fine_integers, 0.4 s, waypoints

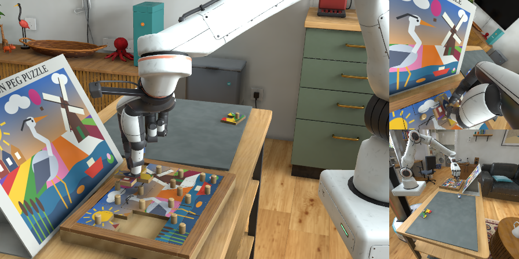R 629 62 858, 1 -1 -100, 29 -96 1, 0, tips 22 53 177, 23 82 179, 9 63 96, -14 59 85, -31 58 77. Base. Camera 555 983 1301, -5 -93 -37, -100 4 3
62913,6183,85794,30973,4631,144,0,2159,5267,17694,2273,8157,17868,931,6300,9596,-1399,5917,8518,-3057,5758,7715,0,0,0

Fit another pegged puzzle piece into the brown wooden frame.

62780,15696,85294,31113,4660,16,0,2287,5868,17525,2350,7587,17708,928,6289,9570,-1421,5944,8492,-3003,5755,7707,0,5,0
